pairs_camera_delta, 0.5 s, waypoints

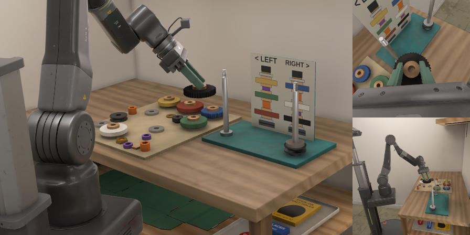R 63 -97 1610, 68 71 18, -10 33 -94, 36. Base. Camera 617, -6 -95 -32

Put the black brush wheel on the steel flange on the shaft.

position x=+156 y=-38 z=-103 rotation rx=+0.2 ry=+9.6 rz=+3.0 grip=-8 | base forward=+0 left=+0 turn_left=+0.0
